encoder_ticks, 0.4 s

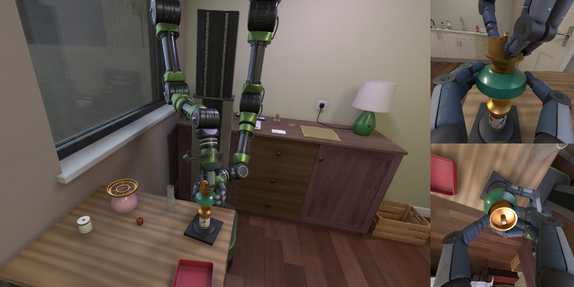R joints -34 20 74 -7 -58 -169, 552 85 976, -6 -3 -100, -91 -42 7, 35, tips 0 -26 144, 12 26 146, -12 26 146. L joints -6 1 44 125 -60 -54, 550 84 921, 98 -19 0, -19 -98 0, 67, tips 0 44 145, 12 -37 146, -12 -43 146. Torso joints 820. Base. Camera 1175 178 1420, -91 -11 -41, -14 99 6
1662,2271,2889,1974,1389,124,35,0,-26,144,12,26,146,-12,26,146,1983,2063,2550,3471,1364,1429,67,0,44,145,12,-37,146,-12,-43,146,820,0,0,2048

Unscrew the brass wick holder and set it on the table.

1665,2257,2957,1969,1333,132,20,0,9,127,12,-4,134,-12,-4,134,1984,2062,2552,3470,1364,1430,53,0,35,145,12,-32,146,-12,-36,146,820,0,0,2048
